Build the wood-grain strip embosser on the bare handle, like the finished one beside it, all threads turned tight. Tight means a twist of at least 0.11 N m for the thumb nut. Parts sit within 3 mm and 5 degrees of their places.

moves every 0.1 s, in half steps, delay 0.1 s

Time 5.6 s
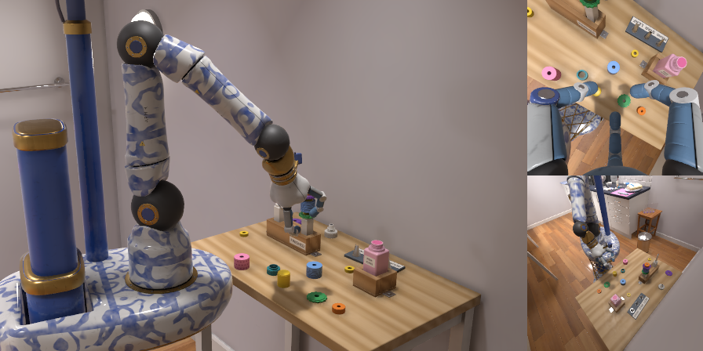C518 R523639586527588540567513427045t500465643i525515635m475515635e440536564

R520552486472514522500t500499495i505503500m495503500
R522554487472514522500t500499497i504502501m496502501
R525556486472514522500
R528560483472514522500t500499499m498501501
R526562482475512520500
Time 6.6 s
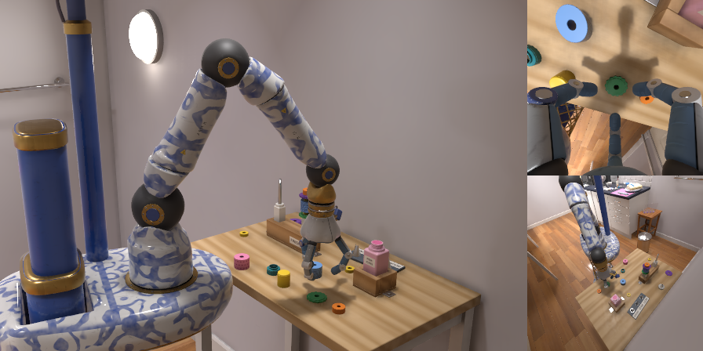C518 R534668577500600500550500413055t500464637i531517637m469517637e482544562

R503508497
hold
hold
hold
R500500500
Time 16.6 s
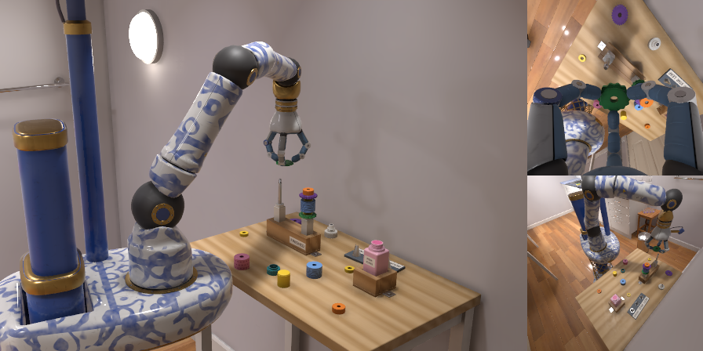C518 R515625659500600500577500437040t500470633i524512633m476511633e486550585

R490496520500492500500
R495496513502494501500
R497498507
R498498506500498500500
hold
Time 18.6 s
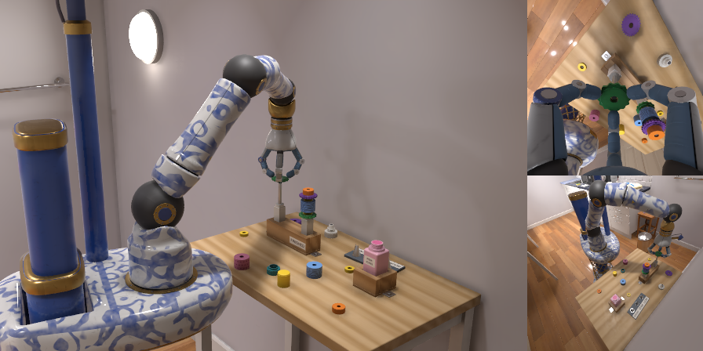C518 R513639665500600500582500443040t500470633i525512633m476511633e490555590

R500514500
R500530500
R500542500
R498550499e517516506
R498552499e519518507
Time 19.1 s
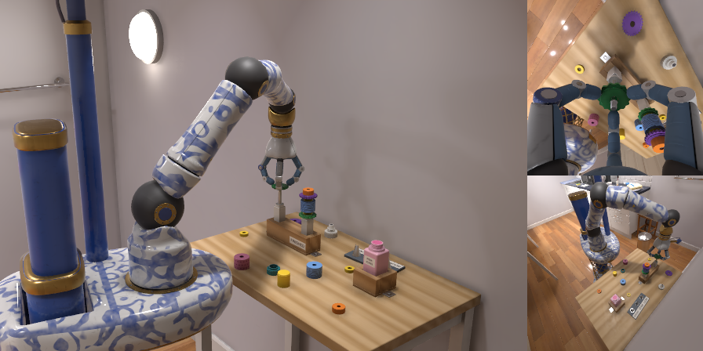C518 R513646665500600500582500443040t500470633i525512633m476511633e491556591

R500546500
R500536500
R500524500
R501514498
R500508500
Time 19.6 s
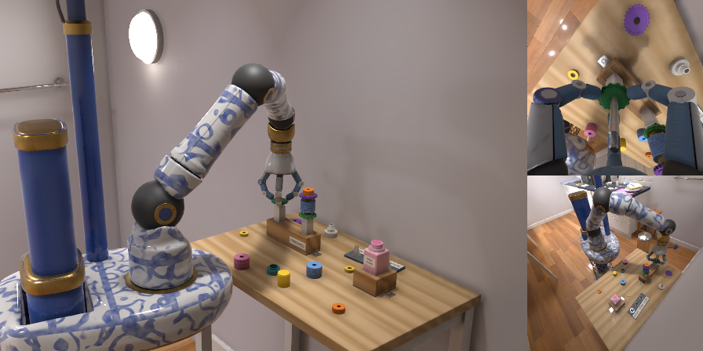C518 R513656665500600500582500443040t500470633i525512633m476511633e495560593

R500504500m508497496
hold
hold
R500500500500496500500t500503498i496497498m504498498
R500500500500494500500t500499500i499500500m500499500
R500500500500492500500i501501500m499500500
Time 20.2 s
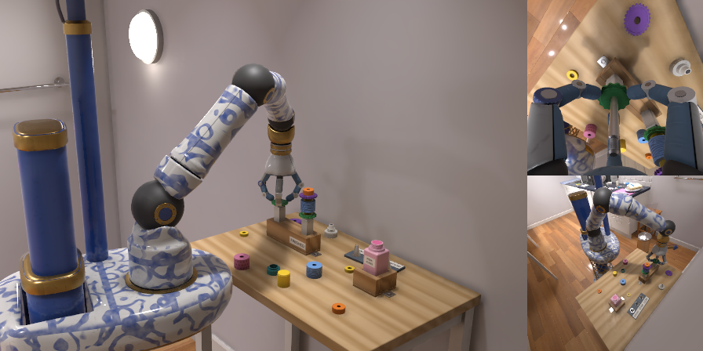C518 R513657665500600500583500444040t500470633i525512633m476511633e495561593

R500500500500492500500t500498500i502501500m498501500
R500500500500492500500t500497500i503502500m497502500
R500496500500494500500t500495504i506504504m493505504
R501482498i505504504m494505504
R501466498502498501500t500498503m496505503
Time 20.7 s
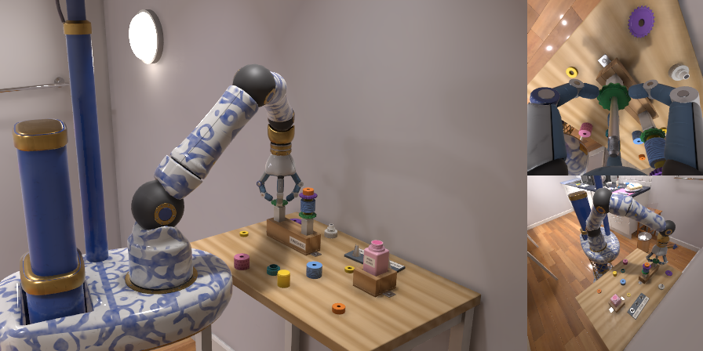C518 R513657665500600500586500450047t500466634i528514634m473513634e495561593

R498444499505498498500i501502501
R498426499509496493500
R492422499515494489500e465456458
R481430499520494488500
R455454500522492487500
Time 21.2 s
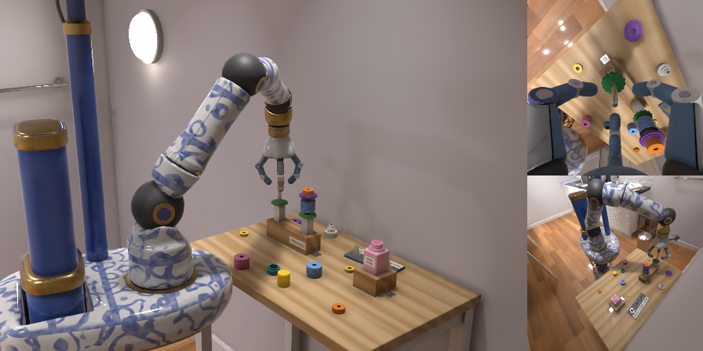C518 R512642665505600507588499453055t500464637i531517637m469518637e489553586

R428482502525490486500
R416514502519488490500
R418544503510488497500
R436572505492486505500
R453590505476486512500e556544560
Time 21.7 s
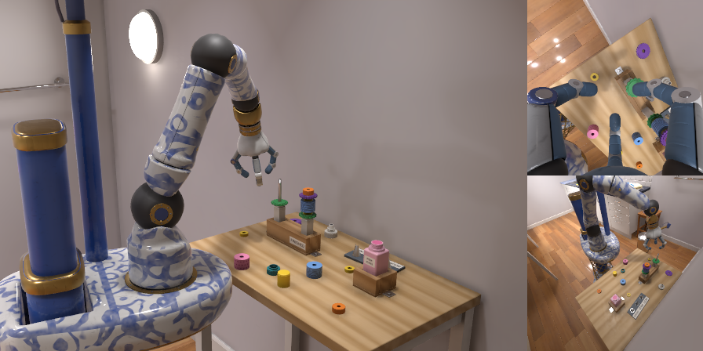C518 R495640666513596525592498461055t500464637i531517637m469518637e474543579

R472596506471488514500e570562574
R483594504472490513500e559566574
R490578503477492508500e541556561
R496562500485496505500e527542542
R498542499
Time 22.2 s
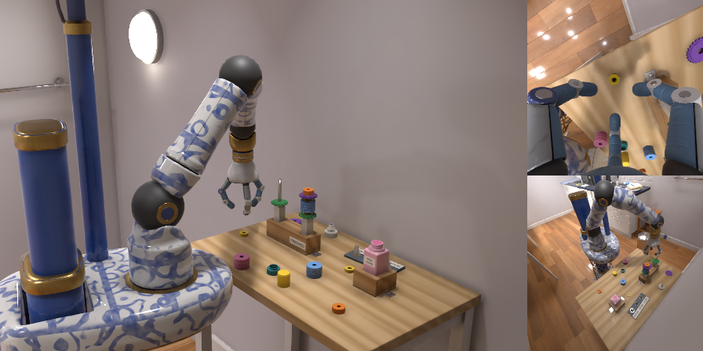C518 R487664667501600503596500471055t500464637i531517637m469518637e488557597

R500526500
R498514499
R500508500
R500504500
hold
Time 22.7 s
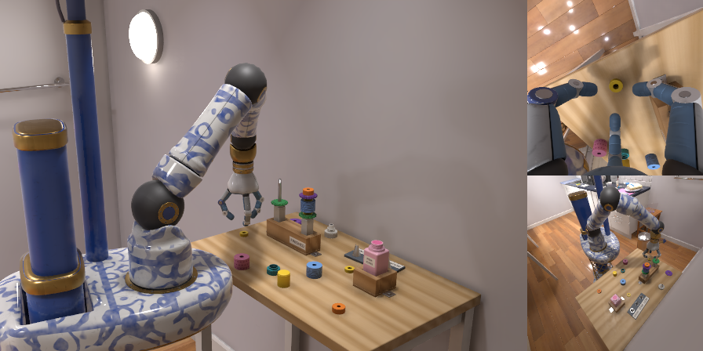C518 R487671667500600500596500471055t500464637i531517637m469518637e491561601

hold
hold
R503510499t500506496i496498496m505497496
R503522499
R503530499
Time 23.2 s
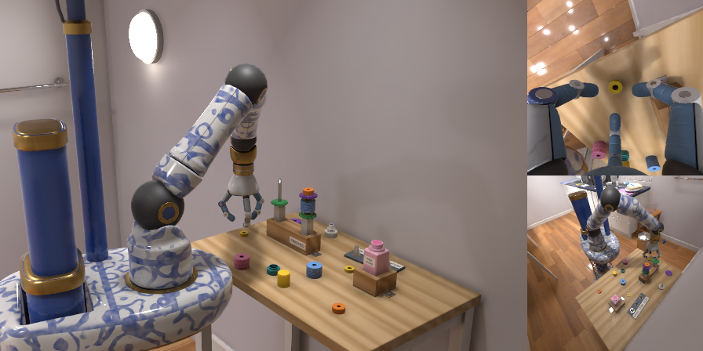C518 R487673667500600500596500471050t500468635i529516635m471516635e491562601

R503532499t500501499i497498499m503498499
R503532497i497498499m504498499
R501530498t500501500i496498500m503498500
R500522500t500502500i497499500m502499500
R500514500500500500500
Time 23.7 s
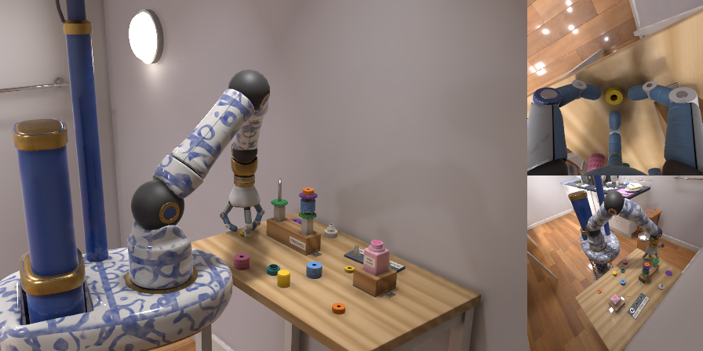C518 R488682667500600500596500471040t500470633i524514633m476513633e492565605

R500510500t500503500
R500506500
R500502500
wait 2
Rt500504500i495497500m504498500
R500500500
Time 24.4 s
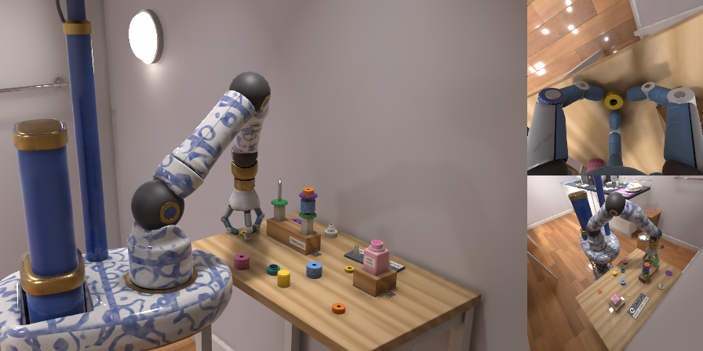C518 R488683667500600500596500471037t500474633i523513633m477513633e493567606

Rt500504500i495497500m504498500
Rt500503500i495497500m504498500
Rt500503500i495497500m504498500
Rt500504500i495497500m504497500
Rt500499499i499499499m500500499
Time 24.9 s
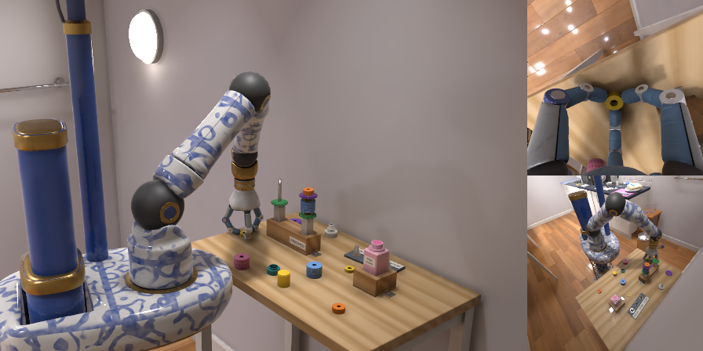C518 R488683667500600500596500471023t500479633i515509633m483510633e493567606

Rt500501498i497498497m503498498
Rt500503497i494496496m506497496
Rt500505497i493496495m508496496
R500494500
R500482500i494497496m506497496e504494489
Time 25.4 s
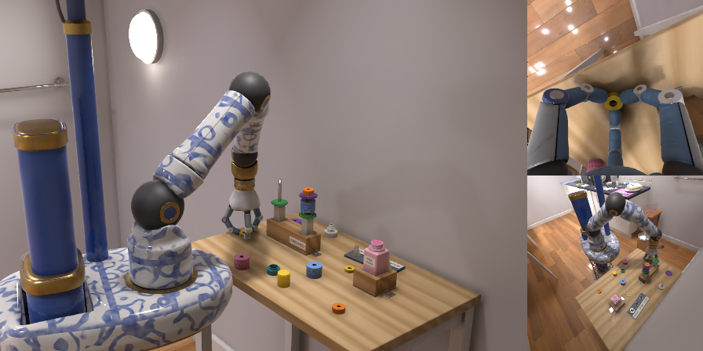C518 R488683667500600500596500471021t500480632i514508632m484509632e493567606

R501462498
R501442498504500500500
R501424498513500494500
R506408496523500490500
R510398495528500487500
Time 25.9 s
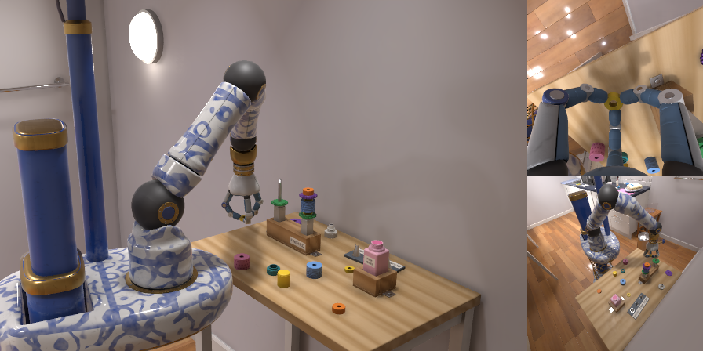C518 R488669667503600507596499471020t500480632i514508632m484509632e490559599

R519394496528500487500e450438419
R530396499514500492500
R545400500490500503500
R556412500475500510500
R566430500471500514500
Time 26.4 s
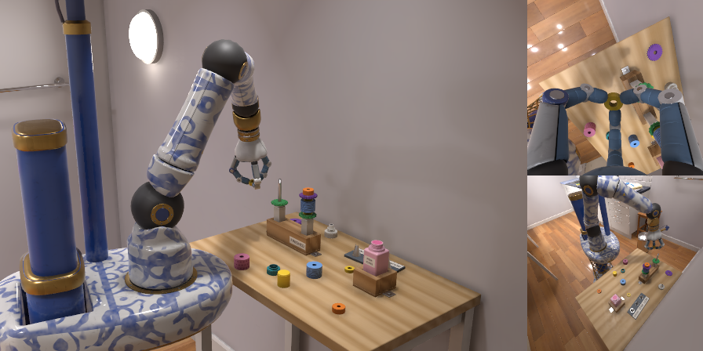C518 R496641666508598517596497471020t500480632i514508632m484509631e480546582

R568452501473500513500
R563474498481500510500
R546490498490500505500
R531496497
R522498500
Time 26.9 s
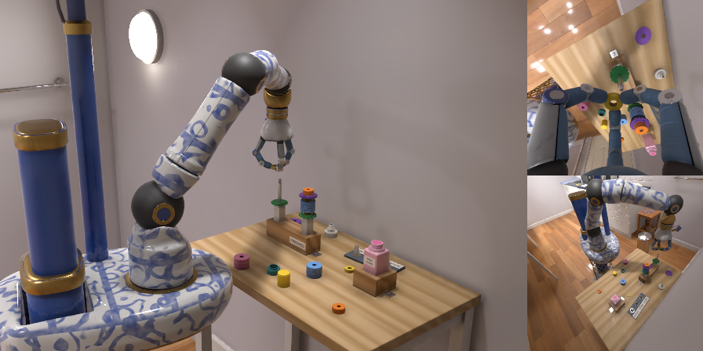C518 R511632665500600500596501472020t500480632i514508632m484509631e490554588

R513500499
R507500498
hold
R502500501
hold
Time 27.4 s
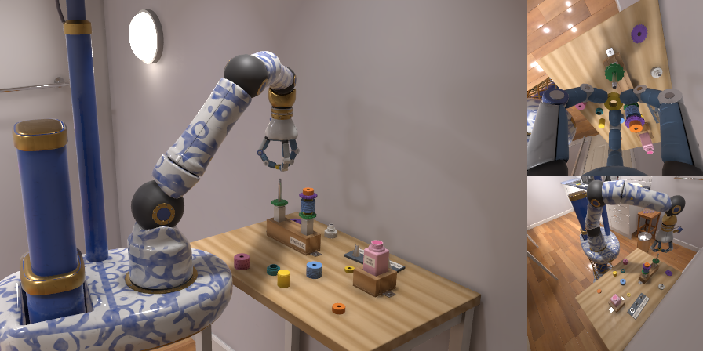C518 R513632665500600500596500472020t500480632i514508632m484509631e491555588

R500500500m505496497
R499506502e509506499
R499518504
R500528504
R499532502
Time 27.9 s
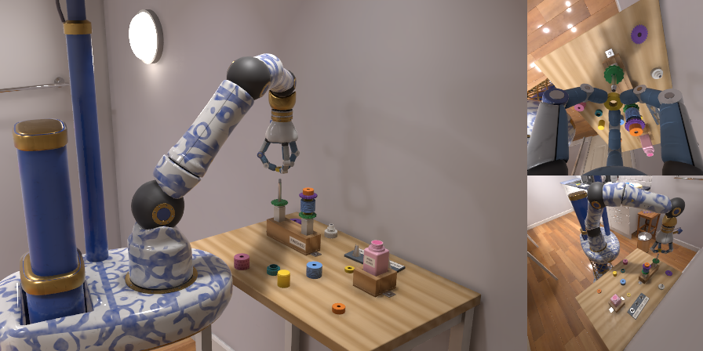C518 R513635666500600500596500472020t500480632i514508632m484508632e492556588

R500530500
R500522500
R500518500
R498522499
R498532499
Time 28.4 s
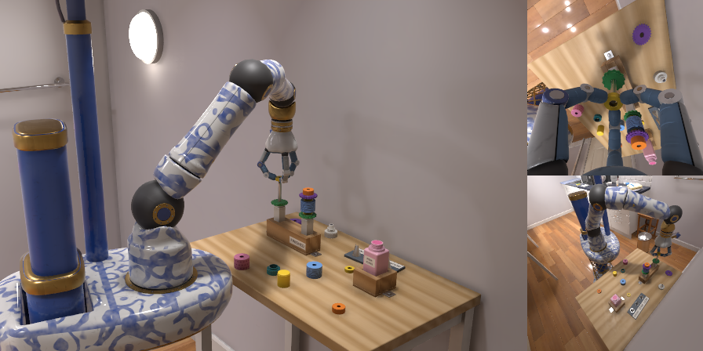C518 R513641666500600500596500472020t500480632i514508632m484508632e494558590

R500542500
R500548500
R500546500
R500538500
R500526500e512512502
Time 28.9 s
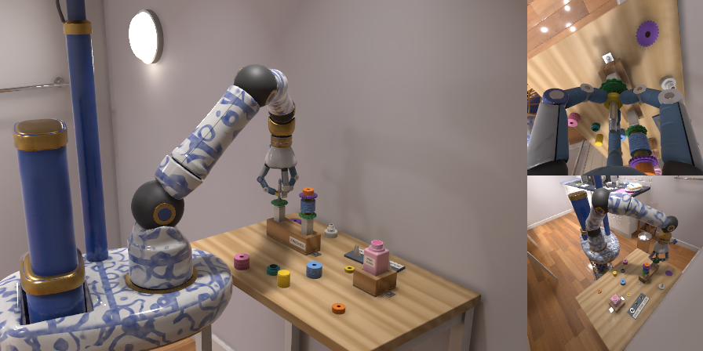C518 R513653666500600500596500472020t500480632i514508632m484508632e496561592

R500516500
R500510500
R500506500
hold
hold
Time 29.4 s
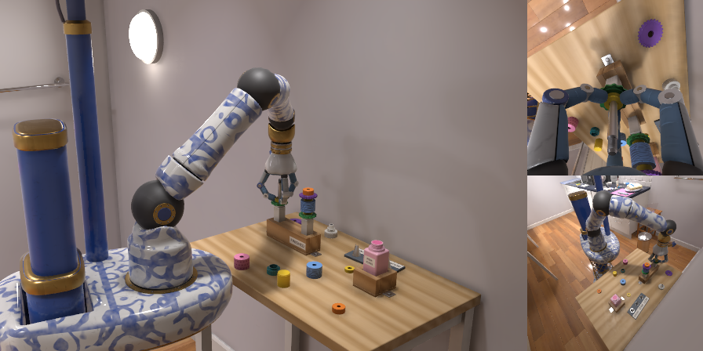C518 R513657666500600500596500472020t500480632i514508632m484508632e498563593

hold
R500500500500498500500t500502499i497498498m503498498
R500500500500494500500t500500501i499500500m501500500
R500500500500492500500t500499500i501500500m499500500
R500496500500492500500t500498500i501501500m499501500
R500486500t500498500i502501500m498501500
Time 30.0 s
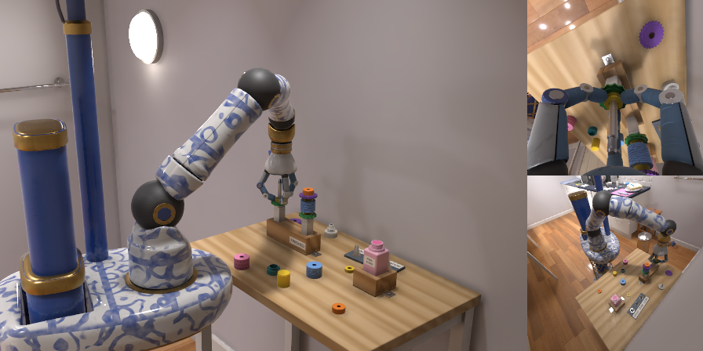C518 R513656666500600500597500476023t500479632i515509632m482509632e498563592

R500470500t500497500i502502500m498501500
R499448497503500497500t500492500i509505500m493505500
R499430497508500495500t500490502i512507502m490506502
R502414488517502489500
R506408474524502483500m495503501e444436427
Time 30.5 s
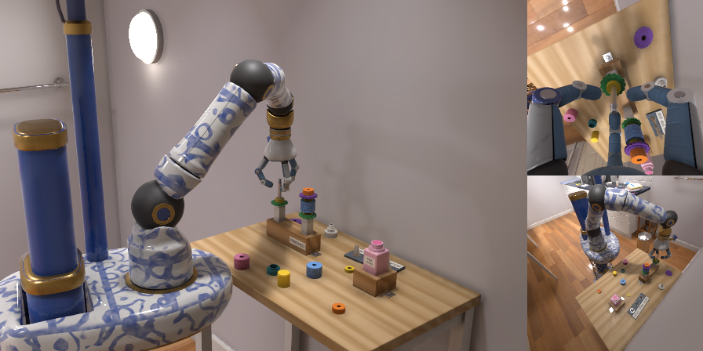C518 R513644666503600505597498477043t500469633i525514633m475514633e494558589

R514422447525502480500t500499500
R522446425525502480500
R529470408515502482500
R533488399505502487500
R535504398498504493500
